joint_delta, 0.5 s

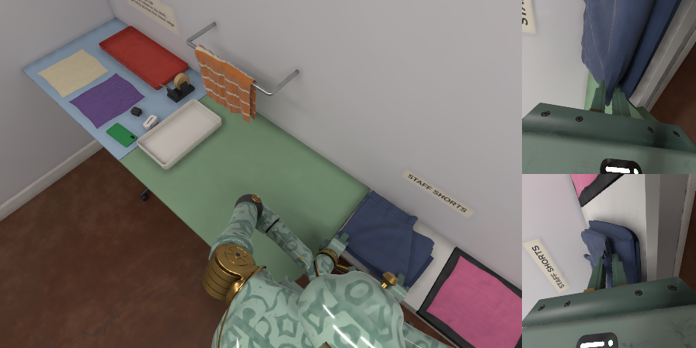R joints 60 37 -105 124 20 -113 51, 448 -136 53, 88 -4 -48, -48 2 -88, 12. L joints 56 30 -100 120 18 -111 44, 453 81 56, 88 -2 -47, -47 1 -88, 12. Torso joints 319. Base. Camera -14 74 1129, 39 32 -86, 63 -77 -1

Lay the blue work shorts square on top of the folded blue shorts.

R501502502503503500498514 L501500504503505499497516 B500500500
